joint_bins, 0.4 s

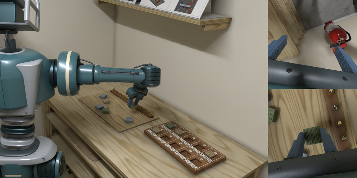R joints 74 95 -96 98 -77 47 -34, 393 -504 959, 35 20 -91, 48 -88 0, 37. L joints 157 37 -113 101 -36 102 -121, 317 156 1373, 0 0 -100, 0 100 0, 110. Torso joints 490. Base. Camera -1032 -379 1688, 91 -8 -41, -7 -100 5

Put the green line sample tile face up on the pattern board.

138 170 109 155 102 112 181 45 128 129 128 130 127 127 128 255 130 128 128 128
